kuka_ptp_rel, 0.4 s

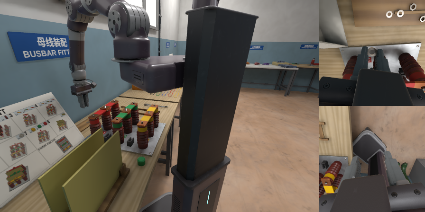R joints 35 28 21 131 -49 -1 48, 267 -331 1131, 1 1 -100, -56 -83 -1, 50. L joints 17 58 25 76 -1 20 10, 477 316 1015, 2 1 -100, 45 -89 0, 18. Torso joints 984. Base. Camera -430 407 1351, 76 -52 -39, -56 -83 1

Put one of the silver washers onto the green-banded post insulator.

R: PTP_REL {A1 -0.09, A2 0.09, A3 -0.09, A4 -0.01, A5 0.04, A6 0.02, A7 0.05}
L: PTP_REL {A1 -9.33, A2 -15.87, A3 9.59, A4 19.80, A5 -1.73, A6 -13.46, A7 11.06}
L: GRIP(14.0)
